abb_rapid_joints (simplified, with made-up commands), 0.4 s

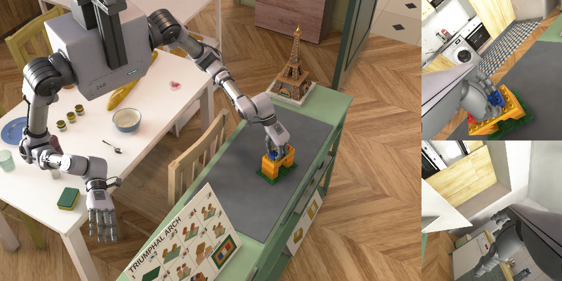R joints -17 17 137 152 53 -161, 454 -291 1104, 54 -45 -71, 79 -1 61, 96, tips 15 -12 123, 26 105 124, 5 106 125, -16 106 122, -40 102 103. L joints -17 39 104 26 -49 20, 409 461 922, 0 -2 -100, -99 -10 0, 30, tips 15 -21 124, 22 -66 125, 5 -66 125, -12 -42 56, -28 -40 50. Torso joints 603. Base. Camera 1311 -482 2356, -57 40 -72, 59 80 -3
T_ROB_R: MoveAbsJ [-17.1,17.2,137.5,152.5,53.1,-160.7], v10, fine, tool0;
T_ROB_R: g_MoveTo 96.0;
T_ROB_R: Set_thumb [15.0,-12.1,123.1];
T_ROB_R: Set_index [25.9,105.4,124.4];
T_ROB_R: Set_middle [5.0,106.3,125.3];
T_ROB_R: Set_ring [-16.1,106.2,121.7];
T_ROB_R: Set_little [-39.7,102.0,103.2];
T_ROB_L: MoveAbsJ [-17.3,39.0,104.5,26.5,-48.6,19.8], v10, fine, tool0;
T_ROB_L: g_MoveTo 29.8;
T_ROB_L: Set_thumb [14.8,-21.2,124.2];
T_ROB_L: Set_index [22.2,-66.0,124.9];
T_ROB_L: Set_middle [5.0,-65.9,125.0];
T_ROB_L: Set_ring [-11.7,-42.5,55.8];
T_ROB_L: Set_little [-27.7,-40.0,50.5];
Set_torso [603.4];
Set_base [0.0,0.0,0.0];

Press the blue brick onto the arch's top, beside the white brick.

T_ROB_R: MoveAbsJ [-17.0,17.1,137.4,152.4,53.0,-160.7], v10, fine, tool0;
T_ROB_L: MoveAbsJ [-18.0,43.7,108.5,28.2,-50.8,24.0], v80, fine, tool0;
T_ROB_L: g_MoveTo 45.2;
T_ROB_L: Set_thumb [14.9,-14.6,124.1];
T_ROB_L: Set_index [23.3,-77.0,124.9];
T_ROB_L: Set_middle [5.0,-77.5,124.8];
T_ROB_L: Set_ring [-11.7,-40.5,61.8];
T_ROB_L: Set_little [-27.7,-39.0,54.5];
